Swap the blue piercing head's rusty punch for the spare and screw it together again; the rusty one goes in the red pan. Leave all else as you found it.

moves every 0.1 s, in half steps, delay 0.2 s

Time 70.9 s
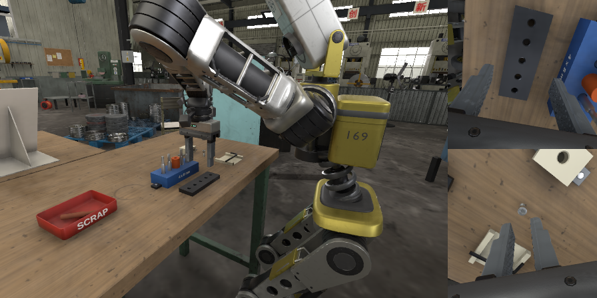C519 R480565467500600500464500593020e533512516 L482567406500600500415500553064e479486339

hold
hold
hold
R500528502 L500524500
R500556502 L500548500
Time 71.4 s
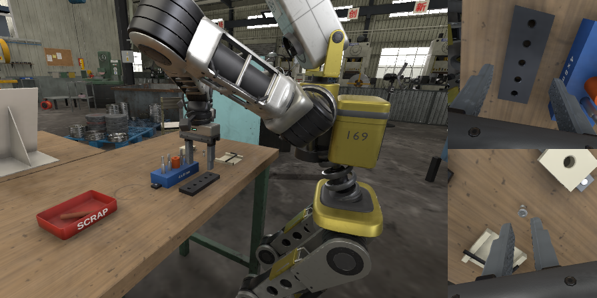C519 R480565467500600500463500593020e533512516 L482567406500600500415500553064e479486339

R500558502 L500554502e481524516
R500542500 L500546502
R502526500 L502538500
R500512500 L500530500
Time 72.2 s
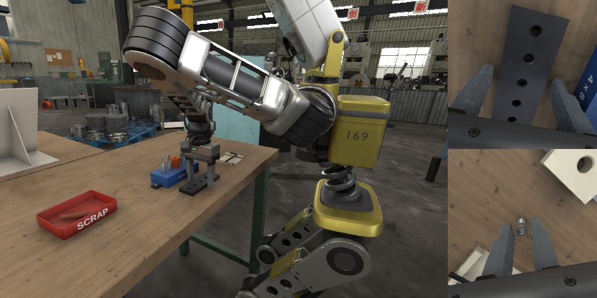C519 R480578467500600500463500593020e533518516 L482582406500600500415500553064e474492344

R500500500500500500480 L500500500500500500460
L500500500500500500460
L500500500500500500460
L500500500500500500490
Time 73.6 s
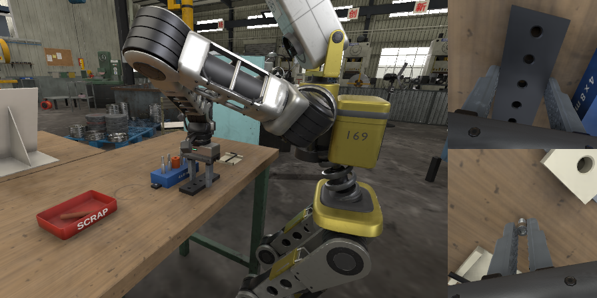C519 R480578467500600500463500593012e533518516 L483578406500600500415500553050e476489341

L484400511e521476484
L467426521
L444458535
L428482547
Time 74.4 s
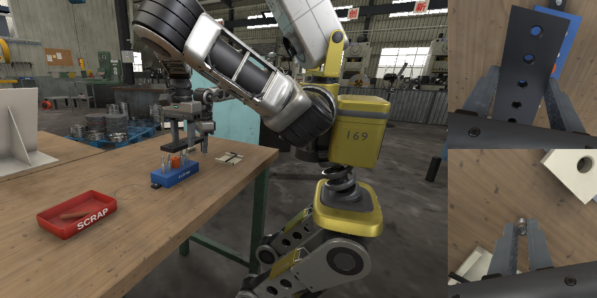C519 R480578467500600500463500593012e533518516 L465554417501600500415501553050e477484349

L494518503
hold
hold
hold
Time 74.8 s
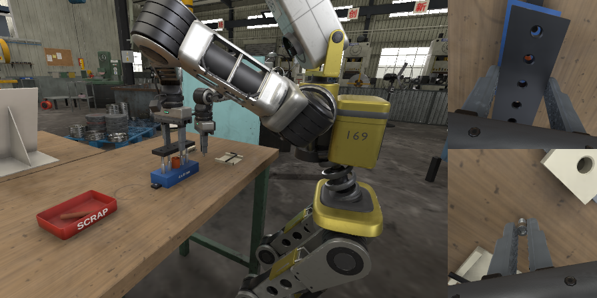C519 R480578467500600500463500593012e533518516 L461558419500600500415500553050e475485351

L502504500
L502512502
L502518500
L502518500
L500520500
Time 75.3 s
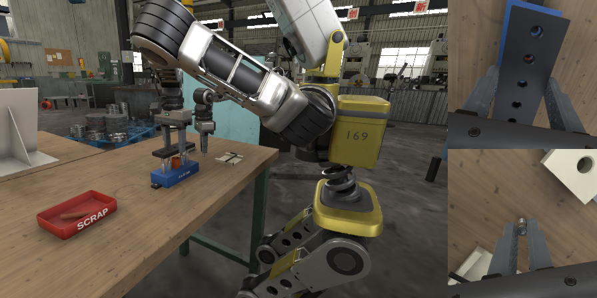C519 R480578467500600500463500593012e533518516 L461561420500600500415500553050e475486351

L500520500
hold
hold
L500498500
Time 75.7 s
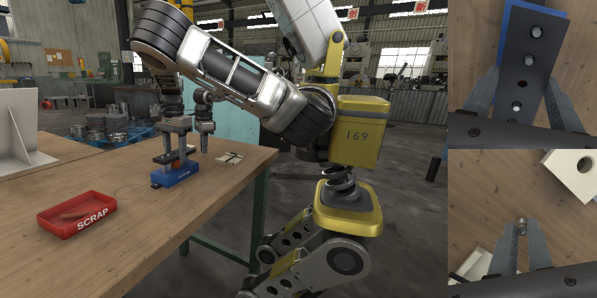C519 R480578467500600500463500593012e533518516 L462566419500600500415500553050e474488352

hold
L500502500500500500514
hold
hold
hold
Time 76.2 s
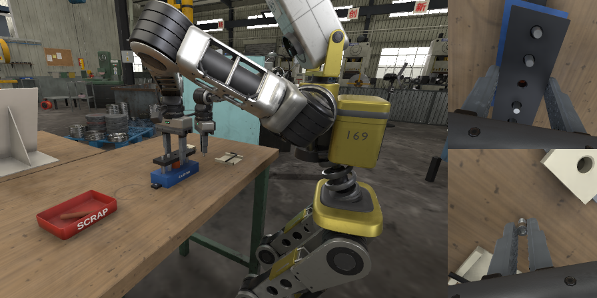C519 R480578467500600500463500593012e533518516 L462566419500600500415500553064e474488352

R500494500 L500494500
R500466500500498500500 L500464498
R500432498 L497436493
R499408494500498500500 L486440468
R496404489 L470460441
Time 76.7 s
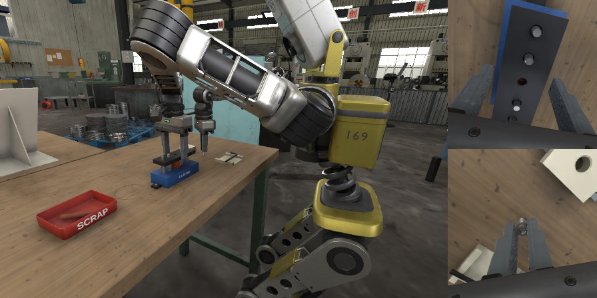C519 R480573467500600500462500592012e533515516 L461561419500600500415500553064e476485350

R488420470500498498500 L457480417e514518426
R480444449 L451490406e515528422
R471470426500498500500 L450494400
R464488411 L450494400
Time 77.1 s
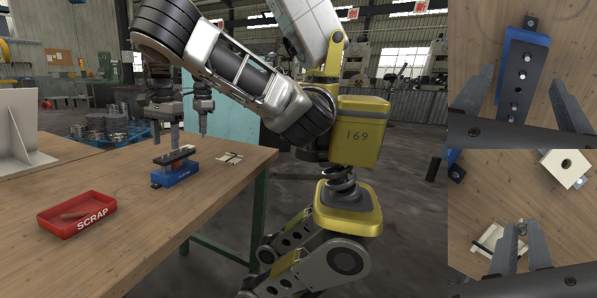C519 R479554462500600500461500592012e529506510 L454553405500600500415500553064e479488336

R463498405500498500500 L448492402
R461500404 L448494402
R461502404500498502500 L450492402
R461502406500496502500 L454494409
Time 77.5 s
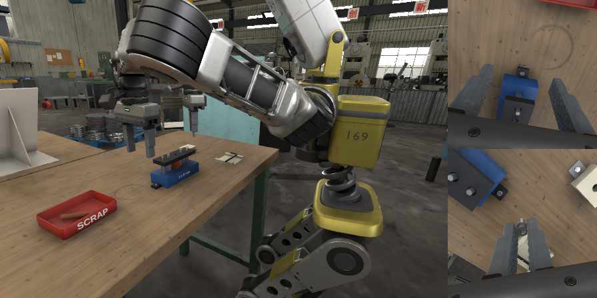C519 R471552443501600500459500591012e519505492 L443551383500600501415500553064e484494322

R465504413 L471496445
R471510426 L490498482
R482524459498498502500
R493532485
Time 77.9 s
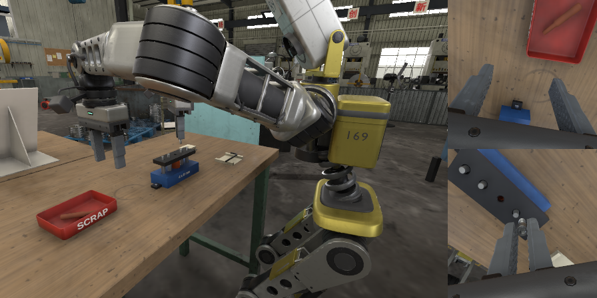C519 R463552423501600501458500591012e513506471 L435550368500600500415500553064e487497317

R498522498
R500508500
hold
hold
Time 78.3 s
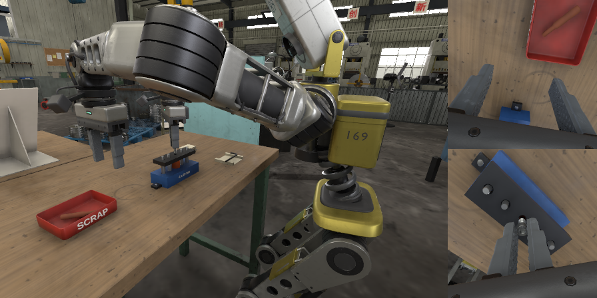C519 R461557420500600500457500590012e513508470 L435550368500600500415500553064e487497317

R500504502
R500508502
R500512500
R500514500
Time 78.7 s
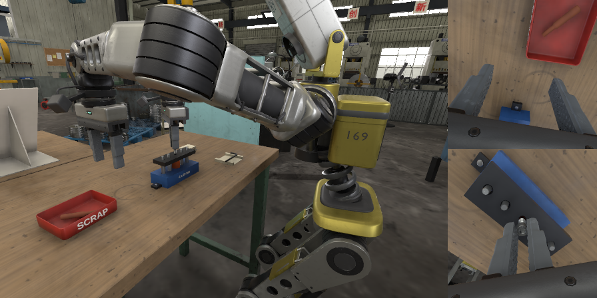C519 R462558420500600500457500590012e513509470 L435550368500600500415500553064e487497317

R500514500
R500512500
R500508500
hold
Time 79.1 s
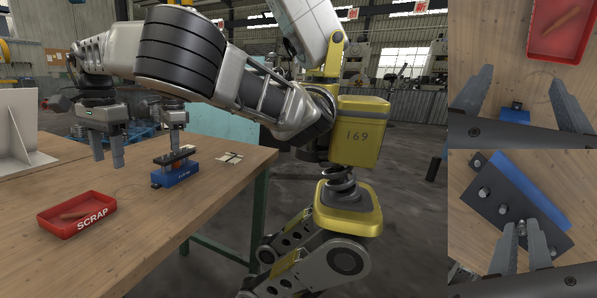C519 R462561420500600500457500590012e513510471 L435550368500600500415500553064e487497317

hold
R498502500500548500500
R498502500500596500500e502490498
R498504500500612500500
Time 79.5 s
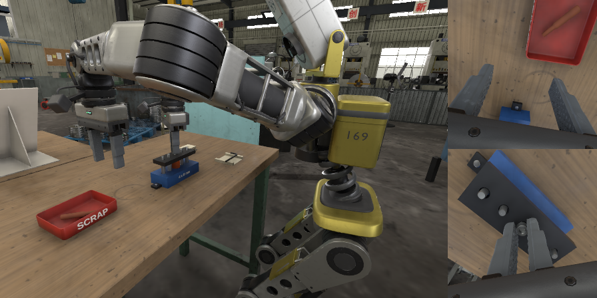C519 R462562419500600500461500592012e513510470 L435550368500600500415500553064e487497317

R498504500500614500500
R498504500500616500500
R498504502500616500500
R498504502500614500500
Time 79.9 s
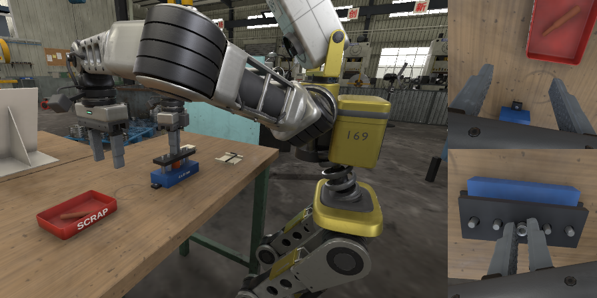C519 R462562419500600500543500591012e513508470 L436550368500600500415500553064e487497317

R498504502500614500500
R498504502500616500500
R498504502500616500500
R498504502500616500500
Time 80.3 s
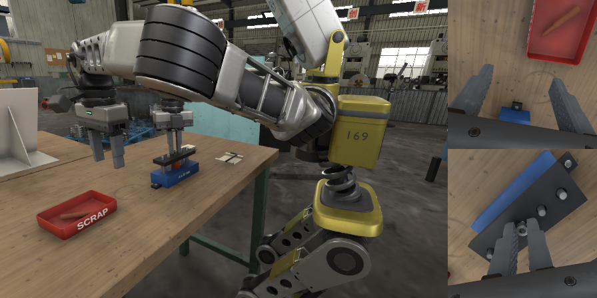C519 R462562419500600500596500527012e513507470 L436550368500600500415500553064e487497317

R498504502500616500500
R498504502502614500500e505482495
R498504502502614500500
R500504502502616500500
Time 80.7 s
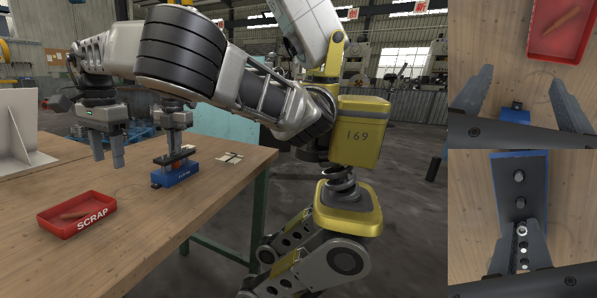C519 R462562419500600499583500444012e514505469 L436550368500600500415500553064e487497317

R500504502500616500500
R500504502500614500500
R500504502502614500500
R500504500502616500500
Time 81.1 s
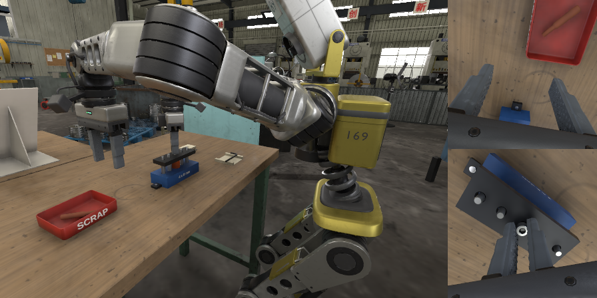C519 R462562419500600499511499401012e514502469 L435550368500600500415500553064e487497317

R500504500500616500500
R500504500500614500500
R500504500500614498500
R500504500500616498500
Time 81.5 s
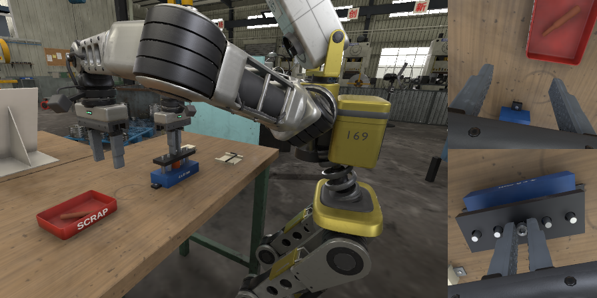C519 R462562419500600500432500427012e515499468 L436550368500600500415500553064e487497317

R500504500500616500500
R500504500500614500500
R500504500500598500510
R500502500502518500508
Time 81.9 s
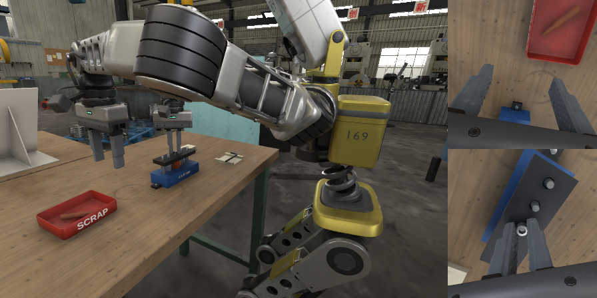C519 R462562420500600500400500504012e516497466 L436550368500600500415500553064e487497317

R500502500502432500500
R500500500500390500500
R500500500500382500500 L500500500
R500500500500382500500
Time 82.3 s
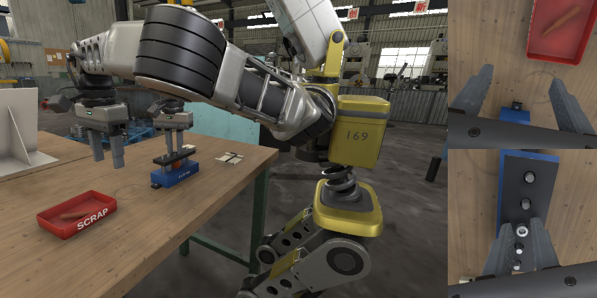C519 R462562419500600500400500498020e516498467 L435550368500600500415500553064e487497317

R500500500500382500500
R500500500500382500500
R500500500500382500500
R498500500500382500500
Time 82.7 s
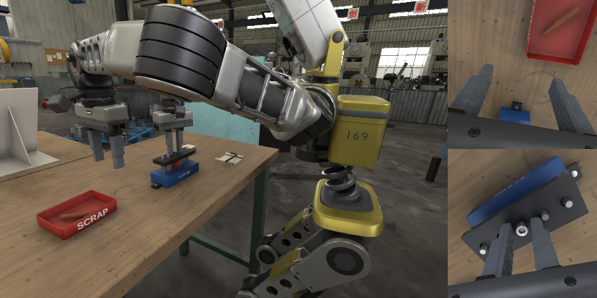C519 R462562420500600500438500421020e515501468 L435550368500600500415500553064e487497317

R500500500500382500500
R500500500500382500500
R500500500500382500500
R500498500500382500500
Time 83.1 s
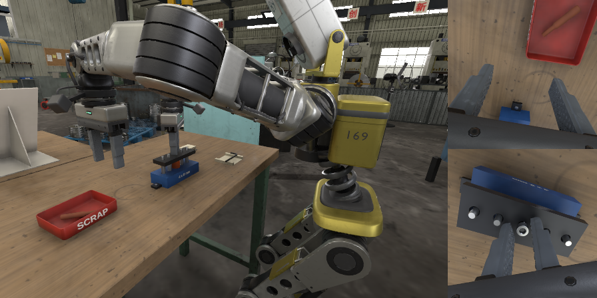C519 R461562420500600500522500402020e514504469 L435550368500600500415500553064e487497317

R500500500500382500500
R500500500500382500500
R500500500500382500500
R500500500500382500500
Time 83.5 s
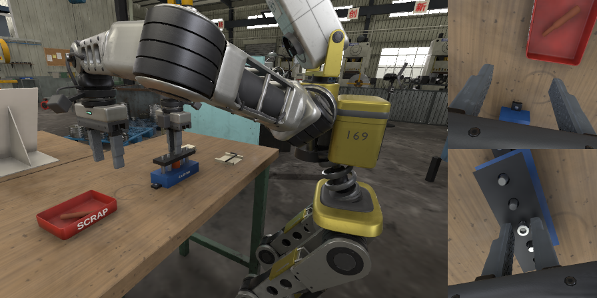C519 R462562420500600500590500455020e513506470 L435550368500600500415500553064e487497317

R500502500500382500500
R500500498500382500500
R500500500500382500500
R500500500500382500500
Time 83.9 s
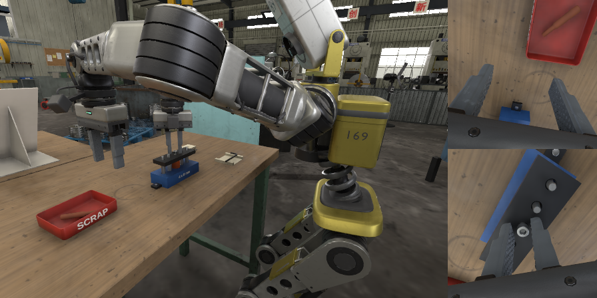C519 R461562420500600500591500541020e513508470 L435550368500600500415500553064e487497317

R500500500500382500500
R500500500500382500500
R500500500500382500500
R500500500500382500500
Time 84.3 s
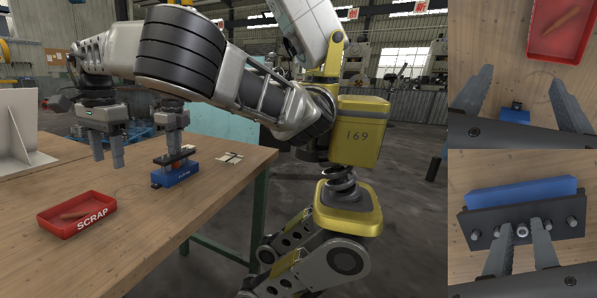C519 R461562420500600500526500597020e513510470 L435550368500600500415500553064e487497317

R500500500500390500500
R500500500500432500500
R500500500500476500500
hold
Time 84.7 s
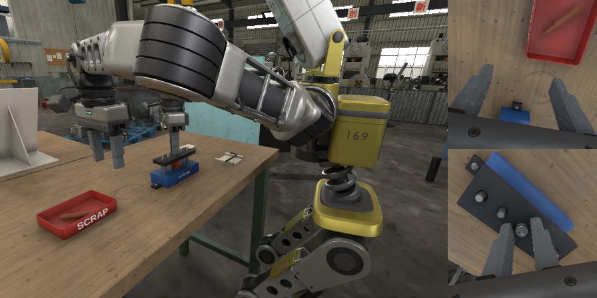C519 R461562420500600500447500585020e512511471 L435550368500600500415500553064e487497317

hold
R500500500500550500480
R500500500500600500500e502488500
R500500500500616500500
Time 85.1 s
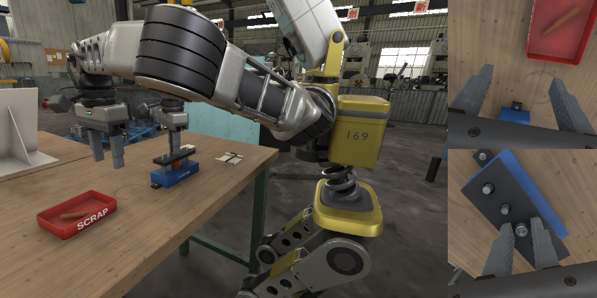C519 R461562420500600500447500585020e512511471 L435550368500600500415500553064e487497317

R500500500500618500500
R500500500500618500500
R500500500500618500500
R500500500500618500500
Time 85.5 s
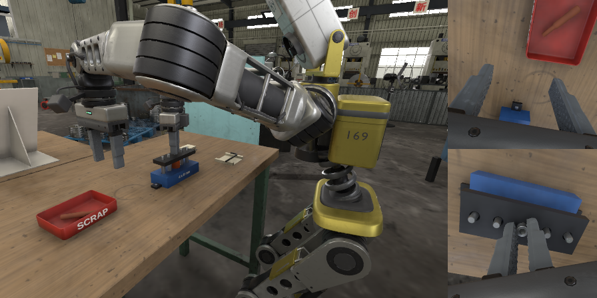C519 R462562419500600500531500595012e513509470 L435550368500600500415500553064e487497317

R500500500500618500500
R500500500500618500500
R500500500500618500500
R500500500500618500500
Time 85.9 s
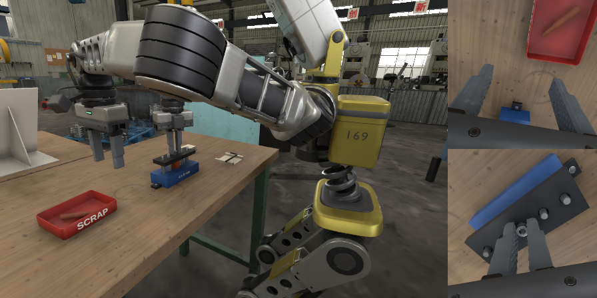C519 R462562419500600500593500536012e513507470 L435550368500600500415500553064e487497317

R500500500500618500500
R500500500500618500500
R498500500500618500500e505482495
R498500500500620500500
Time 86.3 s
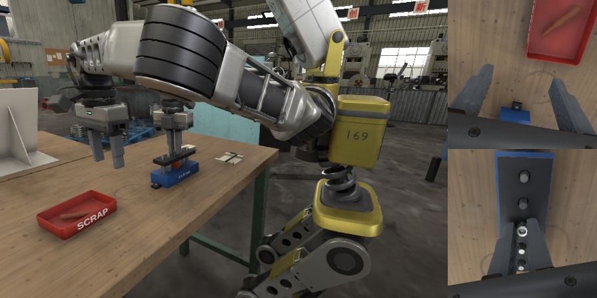C519 R462562419500600500587500451012e513506470 L435550368500600500415500553064e487497317

R498500500500620500500
R498500500500618500500
R498500500500618500500
R498500500500618502500
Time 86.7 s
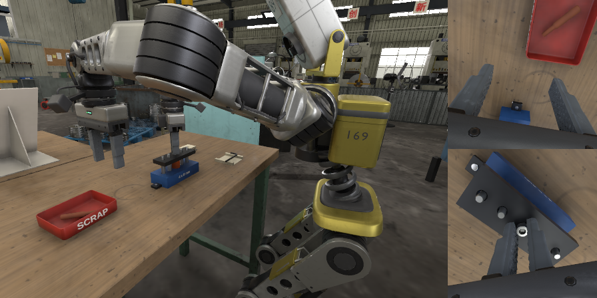C519 R462562419500600500516500401012e514503468 L435550368500600500415500553064e487497317

R498500500500618502500
R498500500500618500500
R498500500500618500500
R498500500500618500500
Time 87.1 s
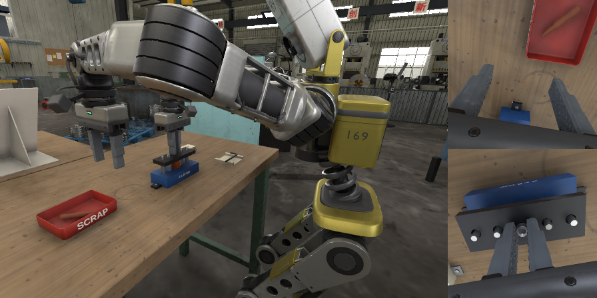C519 R462562419500600500434500425012e515500467 L435550368500600500415500553064e487497317

R498500500500618500500
R498500500500618502500
R498500500500602500510
R500500500500520500508
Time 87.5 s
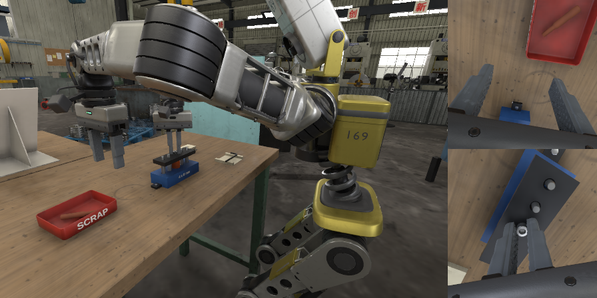C519 R462562419500600500400500504012e516497466 L435550368500600500415500553064e487497317

R500500500500432500500
R500500502500390500500
R500500500500382500500
R500500500500382500500
